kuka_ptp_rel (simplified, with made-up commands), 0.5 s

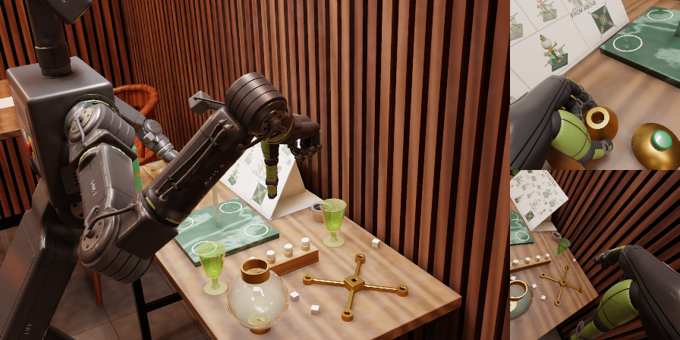R joints 129 110 -83 95 119 -99 -34, 264 -514 437, 15 17 -97, 80 56 22, 96, tips 15 -12 123, 24 105 124, 6 106 125, -10 40 72, -20 38 70. L joints 52 72 -97 90 145 -26 -56, 373 302 15, -23 -39 -89, -87 50 0, 32, tips 15 -14 124, 15 -77 125, 7 -44 64, -10 -41 57, -21 -40 52. Torso joints 441. Base. Camera -186 -1270 858, 42 80 -43, 87 -49 -7

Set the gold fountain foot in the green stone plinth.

R: SET_ring({ring_x -0.2, ring_y 0.2, ring_z -0.4})
R: SET_little({little_x 0.0, little_y -0.1, little_z -1.2})
L: PTP_REL {A1 3.20, A2 1.66, A3 -1.62, A4 3.57, A5 -3.80, A6 0.61, A7 5.08}
L: GRIP(16.5)
L: SET_thumb({thumb_x 1.0, thumb_y -0.1, thumb_z -0.7})
